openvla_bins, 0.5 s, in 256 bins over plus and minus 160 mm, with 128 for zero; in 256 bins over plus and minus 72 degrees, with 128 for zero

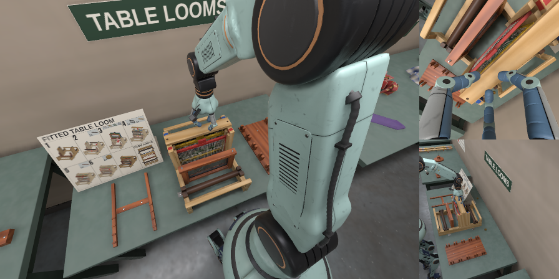R -14 -66 656, 2 60 80, -58 -65 50, 37, tips 0 -27 146, 23 13 146, -23 13 147. Base. Head -31 54. Camera 779, 0 -59 -81

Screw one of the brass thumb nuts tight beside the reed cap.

150 81 174 128 107 100 68 128 128 128 128 128 128 128 128 128 128 128 128 128 128
